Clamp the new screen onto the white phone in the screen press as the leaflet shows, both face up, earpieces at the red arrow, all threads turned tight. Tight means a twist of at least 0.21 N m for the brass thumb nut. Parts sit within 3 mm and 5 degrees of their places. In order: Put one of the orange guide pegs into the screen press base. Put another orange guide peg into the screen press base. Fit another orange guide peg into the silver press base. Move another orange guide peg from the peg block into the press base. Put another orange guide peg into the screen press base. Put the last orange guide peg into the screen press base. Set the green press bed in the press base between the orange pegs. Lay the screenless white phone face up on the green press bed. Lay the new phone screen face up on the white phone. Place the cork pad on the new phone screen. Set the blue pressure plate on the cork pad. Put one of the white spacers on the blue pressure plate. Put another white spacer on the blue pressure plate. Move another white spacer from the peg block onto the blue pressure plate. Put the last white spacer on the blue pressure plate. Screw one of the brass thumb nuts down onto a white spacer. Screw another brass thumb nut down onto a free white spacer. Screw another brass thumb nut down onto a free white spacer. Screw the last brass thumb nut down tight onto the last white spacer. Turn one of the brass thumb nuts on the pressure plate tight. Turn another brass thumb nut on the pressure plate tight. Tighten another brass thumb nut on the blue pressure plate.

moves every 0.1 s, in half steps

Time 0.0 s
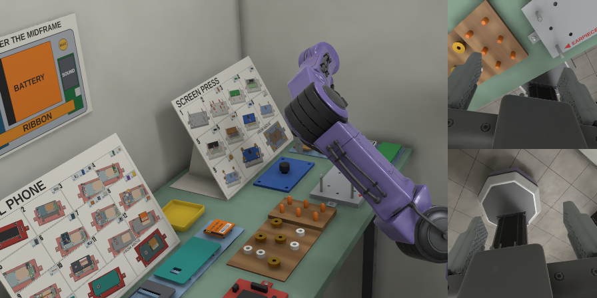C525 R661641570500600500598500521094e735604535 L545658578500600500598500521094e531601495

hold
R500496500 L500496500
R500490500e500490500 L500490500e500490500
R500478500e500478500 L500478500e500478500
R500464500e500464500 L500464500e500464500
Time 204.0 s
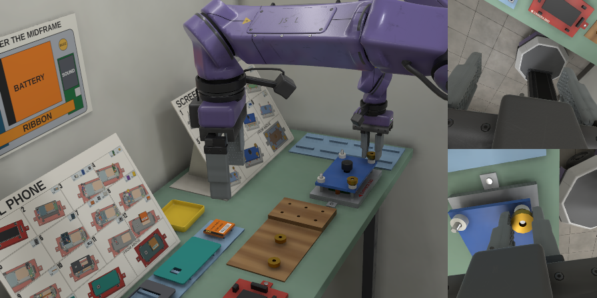C525 R586684610500600499581500442025e585550580 L490604444500600500523500597094e559545395

R502500501500644500500
R502500501500644500500
R502500501500644500500e466516469
R502500501500644500500
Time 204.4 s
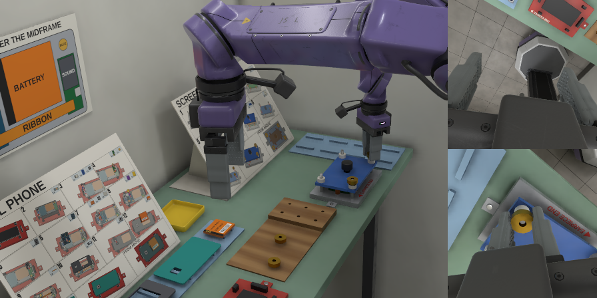C525 R586684610500600500516500401025e580552576 L490604444500600500523500597094e559545395

R502500501500638500500
R502500501500602500500
R502500501500552500511
R501500498500482500500e498500499
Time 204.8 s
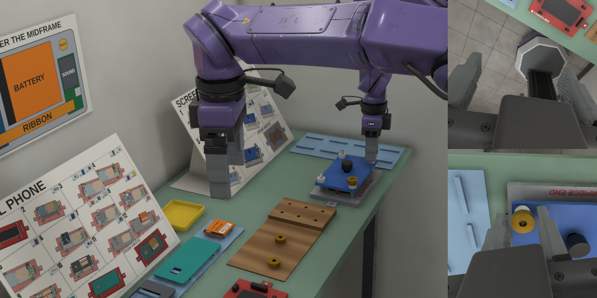C525 R586684610500600500466500406036e576554573 L490604444500600500523500597094e559545395

R501500498500422500500
R501500498500382500500
R500498500500364500500
R500498500500358500500
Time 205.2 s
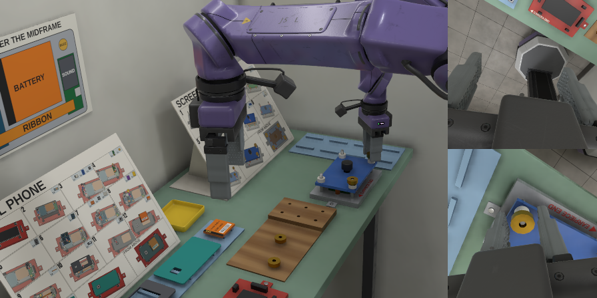C525 R586684610500600500525500403036e579553575 L490604444500600500523500597094e559545395

R500500500500356500500e529486525
R500500500501356498500
R500500500500356500500
R500500500500356500500
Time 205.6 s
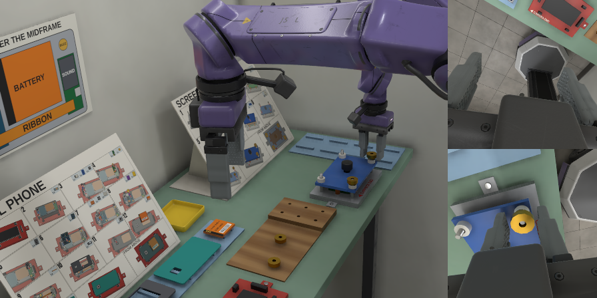C525 R586684610500600499590500457036e585550580 L490604444500600500523500597094e559545395

R500500500500356500500
R500500500502354501500
R500500500502354501500
R500500500502356501500
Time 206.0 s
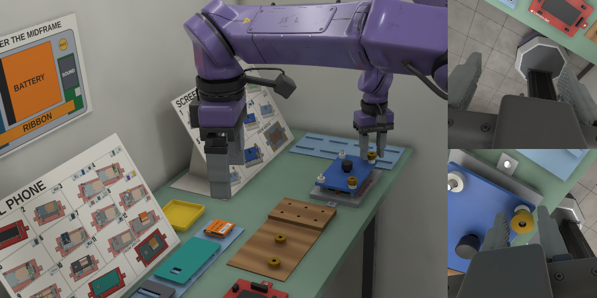C525 R586684610499600500597501525036e590549584 L490604444500600500523500597094e559545395

R500500500501356498500
R500500500501356498500
R500500500501356498500
R500500500500356500500
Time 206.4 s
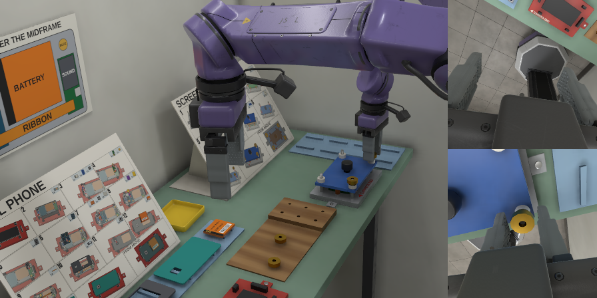C525 R586684610500600500551500586036e595548588 L490604444500600500523500597094e559545395

R500498500500356500500
R502500501500356500500
R500500500502356501500
R500500500502356501500
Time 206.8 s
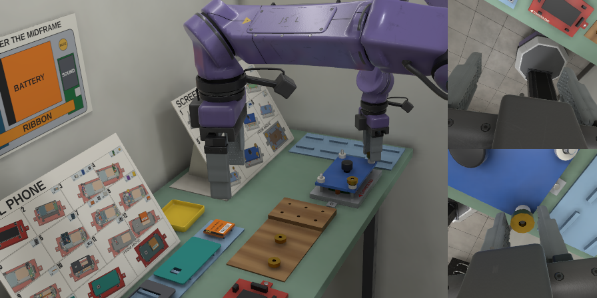C525 R586684610500600499475500597036e600548591 L490604444500600500523500597094e559545395

R500500500503356500500e520500513
R500500500501356498500
R500500500501356498500
R500500500500356500500
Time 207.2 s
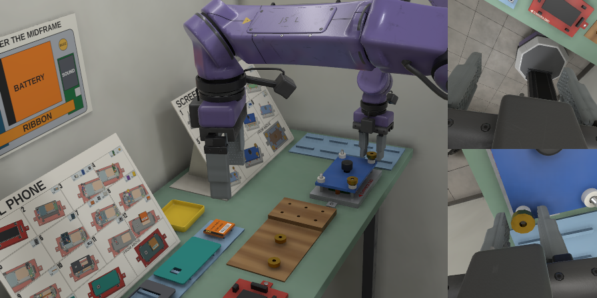C525 R586684610500600500414500551036e604548594 L490604444500600500523500597094e559545395

R500500500500356500500
R502500501500356500500e535506520
R502500501502364501500
R502500501502400501500
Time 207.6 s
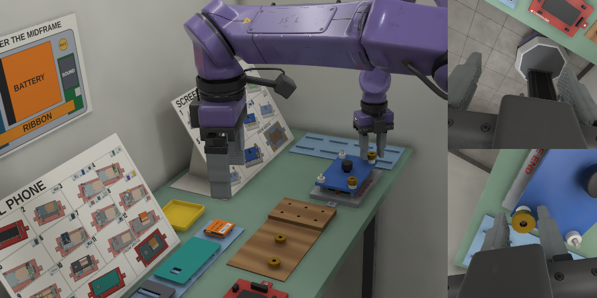C525 R586684610500600499403500477036e609549597 L490604444500600500523500597094e559545395

hold
R500498500500476500500
hold
hold
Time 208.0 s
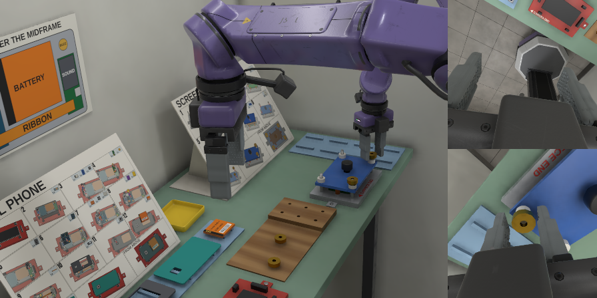C525 R586684610500600499408499461036e612549598 L490604444500600500523500597094e559546395

R500500500
R500500500500508500464
R500500500500544500500
R500500500500586500500
R500500500500620500500
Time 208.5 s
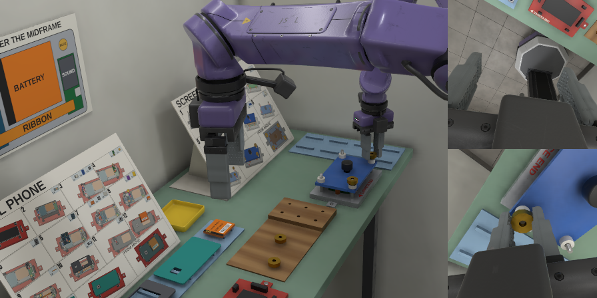C525 R586684610499600499402499478025e610549597 L490604444500600500523500597094e559545395

R500500500500636500500
R500500500500642500500
R500500500498644499500
R500500500498644499500
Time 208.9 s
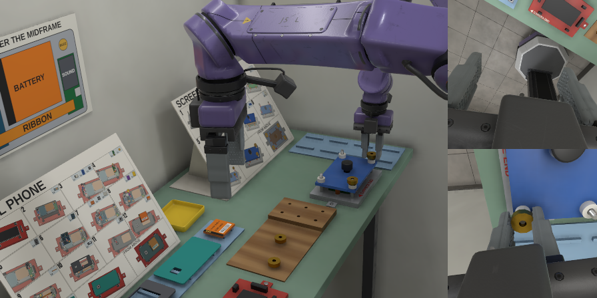C525 R586684610499600500414500551025e604548594 L490604444500600500523500597094e559545395

R500500500498644499500
R500500500498644499500
R500500500498644499500
R500500500498644499500
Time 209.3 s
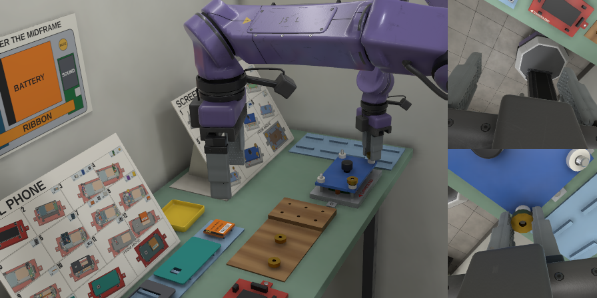C525 R586684610500600500475500597025e600548591 L490604444500600500523500597094e559545395

R500500500500644500500
R500500500499644502500
R500500500499644502500
R500500500499644502500
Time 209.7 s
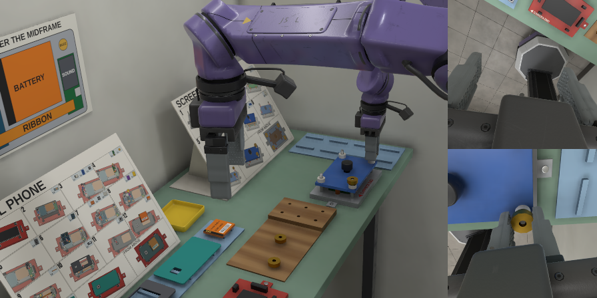C525 R586684610500600500551500586025e595548588 L490604444500600500523500597094e559545395

R500500500499644502500
R500500500499644502500
R499500502499644502500
R499500502499644502500e459510471
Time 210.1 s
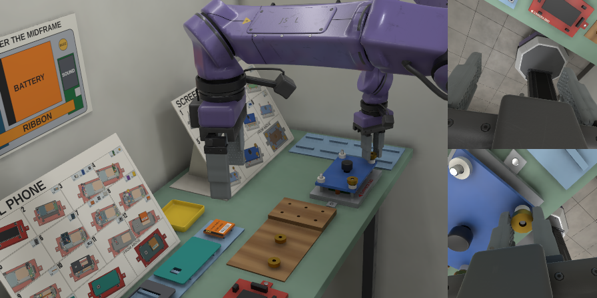C525 R586684610500600500597500525025e591549585 L490604444500600500523500597094e559545395

R500500500499644502500
R500500500500644500500
R500500500500644500500
R500500500500644500500
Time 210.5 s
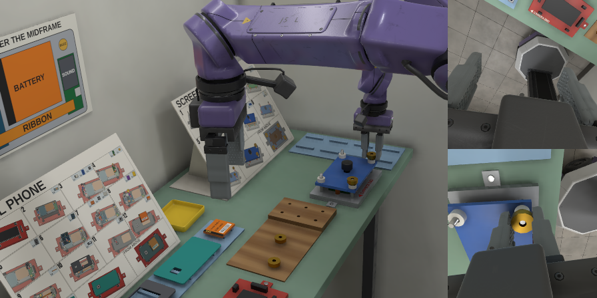C525 R586684610500600500586500450025e584550580 L490604444500600500523500597094e559545395

R502500501500644500500
R502500501500644500500
R500500500500644500500
R500500500500644500500e469518471
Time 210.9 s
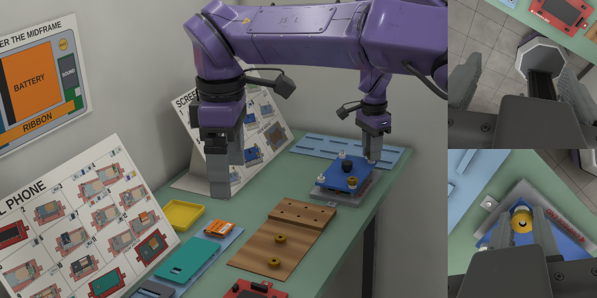C525 R586684610500600500526500403025e579553575 L490604444500600500523500597094e559545395

R500500500499638502500
R500500500499602502500
R500500500500552500511
R500500500500482500500e500502500
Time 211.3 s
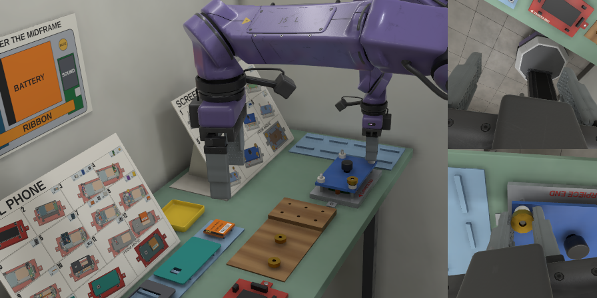C525 R586684610500600500466500406037e576554572 L490604444500600500523500597094e559545395

R500500500500422500500
R500500500500382500500
R500500500500364500500
R503500500500358500500e524488524
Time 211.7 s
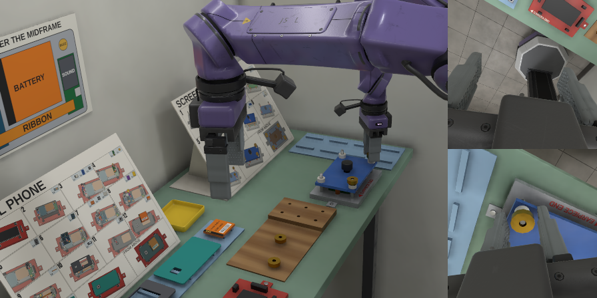C525 R586684610500600500515500401036e578553575 L490604444500600500523500597094e559545395

R502500501500356500500
R500500500500356500500
R500500500501356498500
R500500500501356498500
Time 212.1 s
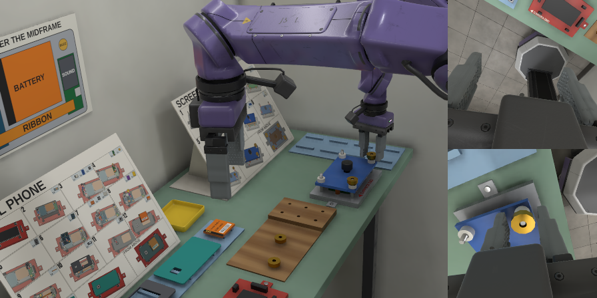C525 R586684610500600500580500440036e583551579 L490604444500600500523500597094e559545395

R500500500500356500500
R500500500500354500500
R500500500500354500500
R500500500502356501500
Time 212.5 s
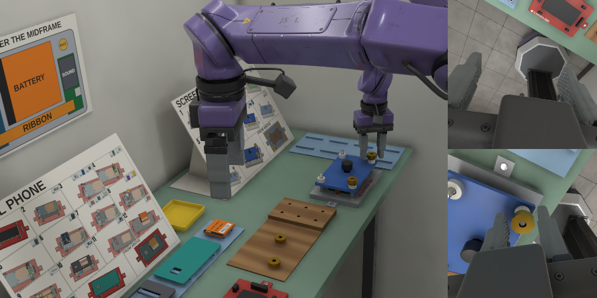C525 R586684610500600500599500515036e589549584 L490604444500600500523500597094e559545395

R500500500500356500500
R500500500500356500500
R500498500501356498500
R500500500503356500500
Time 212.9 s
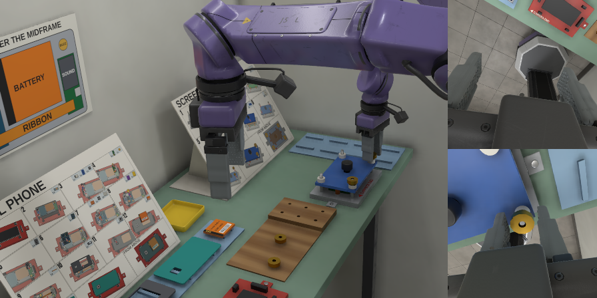C525 R586684610500600499559501581036e594549588 L490604444500600500523500597094e559545395

R500500500502356501500
R500500500500356500500
R500500500500356500500
R500500500501356498500
